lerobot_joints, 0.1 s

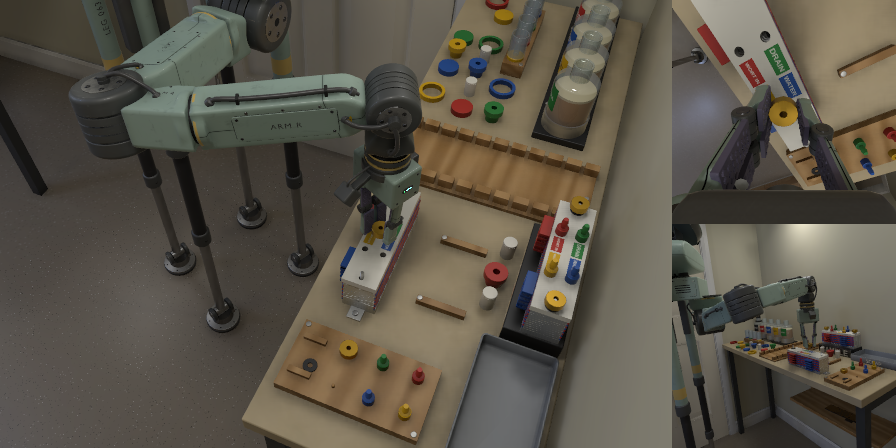R joints 70 100 -78 118 104 -96 -39, 638 -69 117, 0 -1 -100, 100 -2 0, 25. Torso joints 592. Base. Camera 1058 -512 889, -48 40 -78, 65 76 -1
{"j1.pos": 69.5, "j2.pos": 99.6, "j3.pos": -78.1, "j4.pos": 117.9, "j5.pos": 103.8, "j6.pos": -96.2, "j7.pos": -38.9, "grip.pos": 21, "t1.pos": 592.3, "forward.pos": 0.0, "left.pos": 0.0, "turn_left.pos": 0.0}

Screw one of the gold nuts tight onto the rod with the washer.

{"j1.pos": 66.5, "j2.pos": 100.8, "j3.pos": -77.3, "j4.pos": 123.2, "j5.pos": 106.1, "j6.pos": -94.7, "j7.pos": -30.5, "grip.pos": 0, "t1.pos": 592.4, "forward.pos": -0.1, "left.pos": 0.0, "turn_left.pos": 0.0}
